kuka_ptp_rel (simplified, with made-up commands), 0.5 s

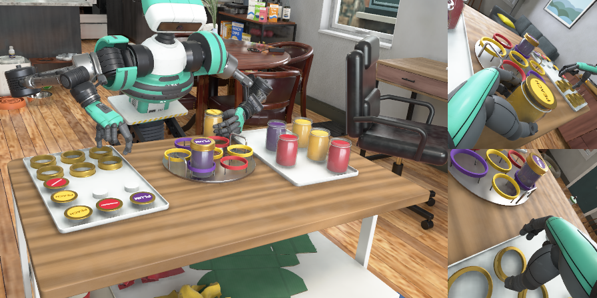R joints 141 108 -111 121 97 -68 -16, 449 -394 61, 1 1 -100, 87 48 2, 79, tips 15 0 124, 24 94 126, 6 93 125, -10 41 66, -22 39 59. L joints 33 57 -35 129 102 -28 33, 422 -1 53, -32 -91 -25, -94 34 -1, 59, tips 15 -9 125, 22 -83 125, 4 -84 125, -13 -84 122, -27 -79 109. Torso joints 120. Base. Camera 1612 -965 580, -71 60 -37, 63 77 6

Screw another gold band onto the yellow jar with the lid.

R: PTP_REL {A1 -0.61, A2 0.02, A3 -0.19, A4 -1.45, A5 0.60, A6 0.36, A7 -2.16}
L: PTP_REL {A1 0.01, A2 -0.04, A3 -0.07, A4 -0.02, A5 -0.08, A6 0.01, A7 0.03}
L: GRIP(44.4)
